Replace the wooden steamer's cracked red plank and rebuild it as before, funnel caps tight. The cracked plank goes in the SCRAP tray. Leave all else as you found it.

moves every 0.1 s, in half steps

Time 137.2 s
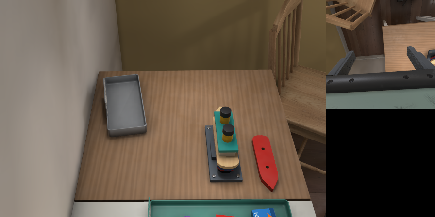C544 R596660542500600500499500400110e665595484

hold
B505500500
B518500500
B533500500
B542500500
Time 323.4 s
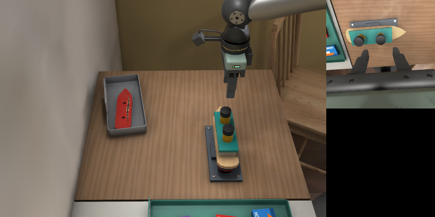C544 R541681448500600500500500600050e627600431

hold
hold
hold
hold
hold
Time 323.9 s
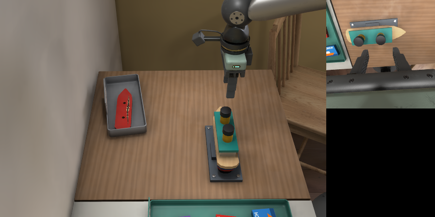C544 R541681448500600500500500600050e627600431

done
